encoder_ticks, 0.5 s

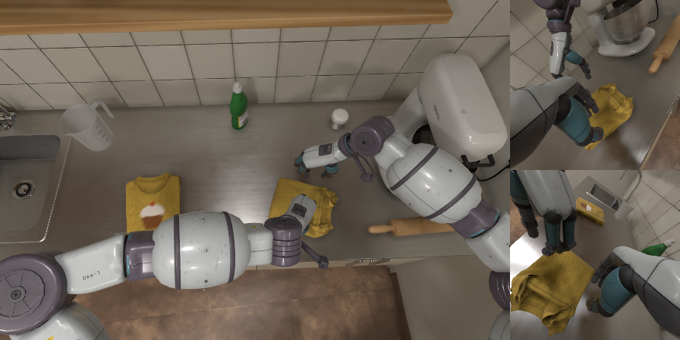R joints 127 25 -93 76 116 -66 -41, 819 29 108, -1 -10 -99, 5 99 -10, 34, tips 21 30 153, 30 86 154, 6 85 154. L joints 149 46 -115 126 68 -59 72, 654 73 114, -2 -1 -100, -96 29 1, 34, tips 21 -31 153, 30 -85 154, 6 -85 154. Torso joints 390. Camera 440 171 941, 40 6 -91, 14 -99 0
3495,2334,985,2908,3366,1294,1584,34,21,30,153,30,86,154,6,85,154,3739,2571,744,3482,2827,1373,2865,34,21,-31,153,30,-85,154,6,-85,154,390

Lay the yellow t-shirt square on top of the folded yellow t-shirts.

3491,2293,988,2876,3359,1281,1577,35,21,30,153,30,86,154,6,85,154,3752,2553,736,3489,2822,1247,3064,34,21,-31,153,30,-85,154,6,-86,154,390
